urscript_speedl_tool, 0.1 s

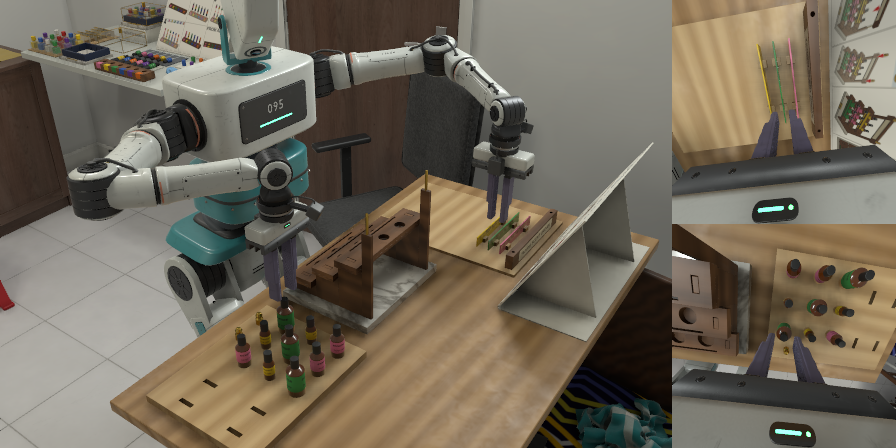R -128 802 1126, 0 100 0, -60 0 -80, 34. L 356 831 1444, 0 100 0, 80 0 -60, 20. Base. Camera 922, -2 51 86, 100 3 0

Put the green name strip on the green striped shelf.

speedl(in_tool([0.000, 0.000, 0.000, 0.00, 0.00, 0.00]), a=5) # right
rq_move(186) # right
speedl(in_tool([0.137, -0.002, 0.073, 0.00, 0.00, 0.00]), a=5) # left
rq_move(216) # left
set_base([0.000, 0.000, 0.00])
